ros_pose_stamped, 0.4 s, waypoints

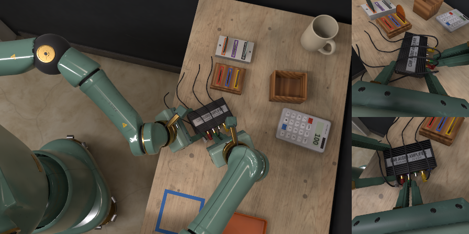R 657 -222 35, 6 48 -87, 100 -9 2, 8. L 620 -150 36, 71 -4 -70, -7 -100 -2, 70. Camera 478 -286 946, 11 19 -97, 85 -52 -1
right_pose: {position: {x: 0.6567, y: -0.2223, z: 0.0345}, orientation: {x: -0.712, y: -0.655, z: -0.192, w: 0.163}}
right_gripper: {position: 0.0075}
left_pose: {position: {x: 0.6198, y: -0.1496, z: 0.0357}, orientation: {x: 0.922, y: -0.037, z: 0.384, w: 0.005}}
left_gripper: {position: 0.0698}

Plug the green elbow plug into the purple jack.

right_pose: {position: {x: 0.6581, y: -0.2164, z: 0.0325}, orientation: {x: -0.711, y: -0.656, z: -0.179, w: 0.181}}
right_gripper: {position: 0.0000}
left_pose: {position: {x: 0.6179, y: -0.1605, z: 0.0357}, orientation: {x: 0.923, y: -0.043, z: 0.382, w: 0.018}}
left_gripper: {position: 0.0596}
